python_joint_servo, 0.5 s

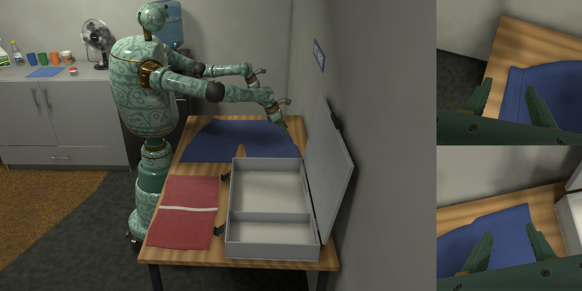R joints 89 38 -105 69 -131 60 -138, 662 -319 164, 50 -12 -86, -22 -98 1, 53. L joints 58 12 -45 65 55 -85 47, 665 120 152, 50 -11 -86, -21 -98 0, 53. Torso joints 390. Base. Camera 145 -1770 997, 11 85 -52, 99 -15 -5
right.servo_j([1.551, 0.663, -1.836, 1.211, -2.295, 1.047, -2.412])
right.gripper.move(0.053)
left.servo_j([1.007, 0.206, -0.790, 1.132, 0.955, -1.476, 0.821])
left.gripper.move(0.053)
torso.move(0.390)
base.move(0.000, 0.000, 0.000)

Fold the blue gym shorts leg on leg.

right.servo_j([1.486, 0.585, -1.774, 0.907, -2.178, 0.899, -2.571])
right.gripper.move(0.050)
left.servo_j([1.084, 0.096, -0.819, 0.916, 0.867, -1.286, 0.716])
left.gripper.move(0.050)
